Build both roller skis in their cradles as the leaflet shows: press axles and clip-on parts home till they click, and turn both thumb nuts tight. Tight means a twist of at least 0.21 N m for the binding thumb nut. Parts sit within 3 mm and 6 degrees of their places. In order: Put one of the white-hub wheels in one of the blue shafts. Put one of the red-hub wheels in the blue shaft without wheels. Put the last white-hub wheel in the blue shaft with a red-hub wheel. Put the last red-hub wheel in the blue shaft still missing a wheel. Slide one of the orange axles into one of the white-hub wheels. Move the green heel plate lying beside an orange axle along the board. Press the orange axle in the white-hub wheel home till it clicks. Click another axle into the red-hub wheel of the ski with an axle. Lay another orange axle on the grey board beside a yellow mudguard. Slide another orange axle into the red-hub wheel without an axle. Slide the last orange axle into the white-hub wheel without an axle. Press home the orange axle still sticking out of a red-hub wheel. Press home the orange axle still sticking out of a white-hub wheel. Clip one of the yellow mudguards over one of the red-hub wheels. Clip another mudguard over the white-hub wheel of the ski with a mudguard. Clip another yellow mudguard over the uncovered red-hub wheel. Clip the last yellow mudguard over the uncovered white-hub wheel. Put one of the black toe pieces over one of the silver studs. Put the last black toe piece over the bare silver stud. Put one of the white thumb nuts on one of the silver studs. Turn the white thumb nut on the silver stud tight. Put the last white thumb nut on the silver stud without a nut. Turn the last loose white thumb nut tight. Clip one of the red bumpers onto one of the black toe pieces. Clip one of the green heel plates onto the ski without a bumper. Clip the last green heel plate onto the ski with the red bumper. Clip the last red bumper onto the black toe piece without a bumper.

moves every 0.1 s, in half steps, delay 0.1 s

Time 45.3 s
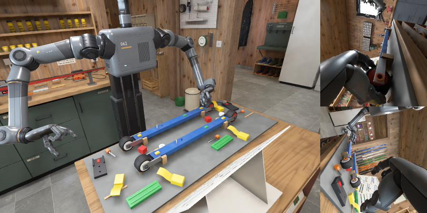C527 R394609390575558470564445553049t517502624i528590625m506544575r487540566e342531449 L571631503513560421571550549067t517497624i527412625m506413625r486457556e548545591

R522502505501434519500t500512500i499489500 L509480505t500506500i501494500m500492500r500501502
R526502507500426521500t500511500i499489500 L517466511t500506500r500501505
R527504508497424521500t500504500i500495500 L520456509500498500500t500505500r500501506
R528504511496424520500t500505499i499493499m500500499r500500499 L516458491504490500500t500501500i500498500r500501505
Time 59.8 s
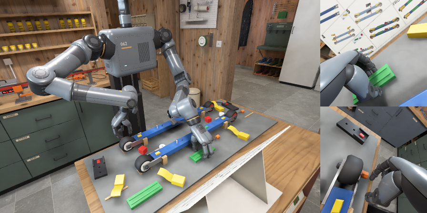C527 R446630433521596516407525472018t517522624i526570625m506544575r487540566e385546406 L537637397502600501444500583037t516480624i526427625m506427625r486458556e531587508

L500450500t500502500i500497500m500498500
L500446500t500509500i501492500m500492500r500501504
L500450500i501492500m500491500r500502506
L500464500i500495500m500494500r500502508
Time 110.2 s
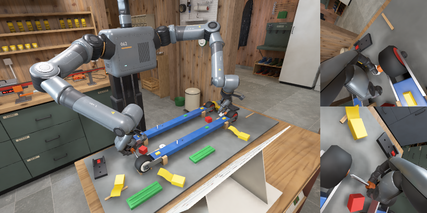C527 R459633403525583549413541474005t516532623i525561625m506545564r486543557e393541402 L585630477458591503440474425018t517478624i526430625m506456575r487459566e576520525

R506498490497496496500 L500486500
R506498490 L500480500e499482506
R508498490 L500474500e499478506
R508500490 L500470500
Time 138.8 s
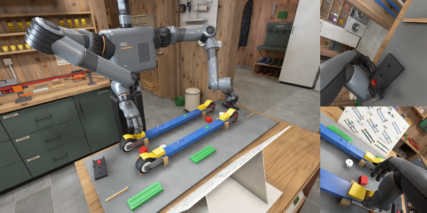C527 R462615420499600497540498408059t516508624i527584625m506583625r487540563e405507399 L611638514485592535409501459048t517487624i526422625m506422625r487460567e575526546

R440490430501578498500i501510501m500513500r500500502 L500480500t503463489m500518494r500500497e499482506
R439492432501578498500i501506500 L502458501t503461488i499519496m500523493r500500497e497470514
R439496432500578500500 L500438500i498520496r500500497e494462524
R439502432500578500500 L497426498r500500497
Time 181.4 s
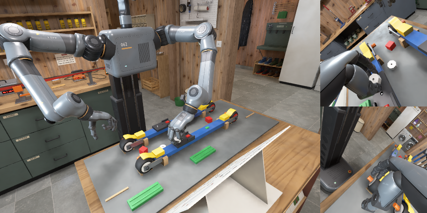C527 R429611410502600501567498574066t517505624i527588625m506588625r487541566e359508425 L513624407501600500585499553021t518472623i525434624m506434624r487458556e556521483

L498498499500568500500
L498498499502566501500
L498498499502566501500
L500500500500568500500
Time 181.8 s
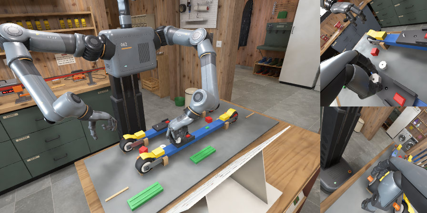C527 R429611410502600501567498574066t517505624i527588625m506588625r487541566e359508425 L513624407501600500600499506020t521472623i525434624m506435624r487458556e549527476

L499498502500566500500t498465484m500516493r500499500
L499498502500560500500e446550477
L499500502500550500500
L499498502500530500500
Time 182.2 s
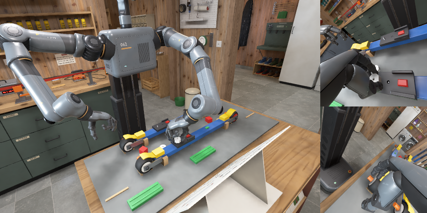C527 R429611410502600501567498574066t517505624i527588625m506588625r487541566e359508425 L513624406501600500592499460020t522471623i525434624m506435624r486458556e538536470

L499498502501512498500t496466485
hold
hold
R502492501t500497500i500503500m500503500 L499496502t495474490i499514496m500512495e502504501
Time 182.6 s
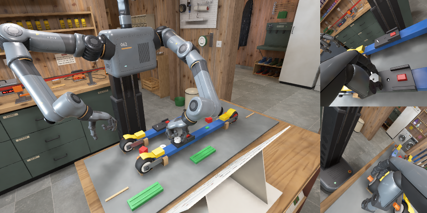C527 R429611410502600501567498574066t517505624i527588625m506588625r487541566e359508425 L513623406501600500586499449020t522471623i525434624m506435624r486457556e533540469

R506486501 L499492502t498491498i500505499m500504499
R526490503497500496500 L499484502t500501500i500499500m500499500
R552498506493498492500t500499500 L501474503t500501500i500499500m500499500
R585504508489498487500 L507464504498498499500t500501500i500498500m500498500
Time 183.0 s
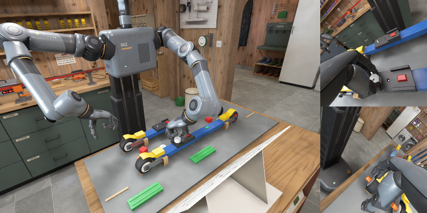C527 R432609410503600500567498574071t517503624i528590625m506591625r487541566e359508425 L513623406501600500586499449022t522473624i525434624m506434624r486457556e534539469

R610510508485498485500 L517462511500490500500t500501500i500497500m500498500
R624516507485500482500 L545466530500472500500t498508500i501492500m500493500r500501504
R629520507483500481500 L575472551500452500500t497510500i501490500m500491500r500502506
R630528508483500481500 L595472568499436502500t496509500i501493500r500502507
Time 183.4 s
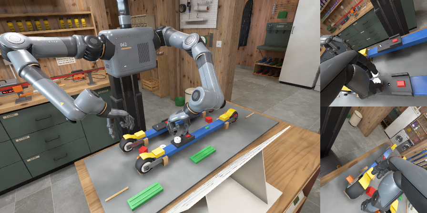C527 R453612411513599491566498575072t517502624i528590625m506591625r487541566e365517417 L517615409502600500590498457028t522475624i526430624m506431624r486458557e544530473

R629534510481498480500 L607474580501430503500r500501506
R624540511483498481500 L610480582499426502500t498502500m500498500r500501504e587454628
R612542509485500482500 L609490581499426502500r500500503e566462628
R582536504487500486500 L604500576502428501500t499500500
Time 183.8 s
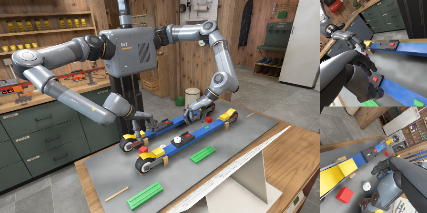C527 R481619412526594479565499576072t517502624i528590625m506591625r487541566e379532406 L539610425502600500600498506043t518483624i526423624m506424624r487460565e567518497

R551530503491500491500 L598506570502434501500
R524524502 L573506554500450500500
R506520501 L544504536500468500500
R498512499 L521502516500484500500
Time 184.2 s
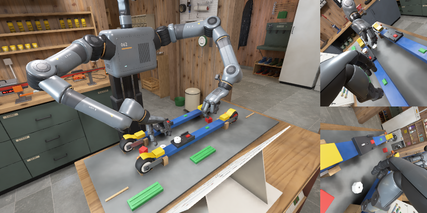C527 R495625412532591473565500576072t517502624i528590625m506591625r487541566e389540403 L559611439501600500586499551044t517483624i526423624m506423624r487460566e575514520

hold
hold
hold
R499518502t500502500i500497500m500497500
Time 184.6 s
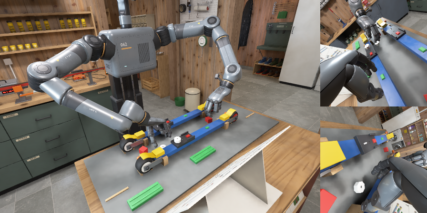C527 R494627412532591473565499576072t517502624i528590625m506591625r487541566e389541403 L562611441501600500582499557044t517483624i526423624m506423624r487460566e575513523

R498536503498500499500t500508500i499492500m500492500
R499546502t500512500i499488500m500488500 L499500502
R500542500t500511500i499488500m500488500
R500532500t500511500i499488500m500488500
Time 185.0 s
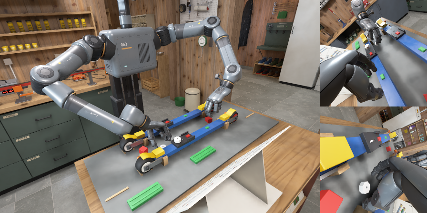C527 R494633412532591473565500576059t517509624i527583625m506584625r487541566e390545404 L562611441501600500582499557044t517483624i526423624m506423624r487460566e575513523

R500518500t500510500i499488500m500487500
Rt500509500i499488500m500487500
Rt500509500i499489500m500488500
R498502499t500510500i499494500m500494500
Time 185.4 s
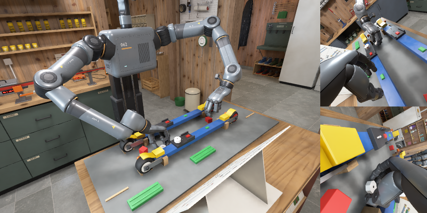C527 R494638413533590473565500576031t517521624i526569625m506568625r487541566e391549405 L562611441501600500582499557044t517483624i526423624m506423624r487460566e575513523

R498500499t500500499i500499499m500499499
R498494499t501514496i499493497m500493496r500500499
R500486500t503527491i499485495m500486493r500500497
R501472503t505537485i498481493m500482491
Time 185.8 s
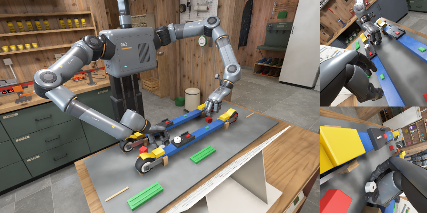C527 R494637412532591473565500576025t517523624i525565624m506564625r487541566e390548405 L562611441501600500582499557044t517483624i526423624m506423624r487460566e575513523

R498460508m500483492r500500497
R493454526500496500500t505537485i498480493m500482492r500500497
R489452549500492500500
R483446573500488500500r500500497e496446491
